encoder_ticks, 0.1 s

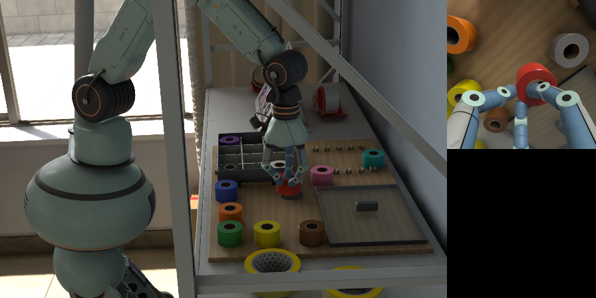R joints 42 23 102 6 50 -51, 356 -324 101, 0 0 -100, 100 10 0, 14, tips 0 -15 146, 14 8 147, -13 6 146. Torso joints 281. Base. Camera -1 -1599 736, 15 91 -39, 98 -19 -5
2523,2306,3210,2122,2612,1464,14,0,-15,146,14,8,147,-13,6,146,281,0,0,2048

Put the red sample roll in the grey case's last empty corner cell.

2498,2262,3222,2115,2643,1485,0,0,-9,143,2,2,140,-3,3,141,281,0,0,2048
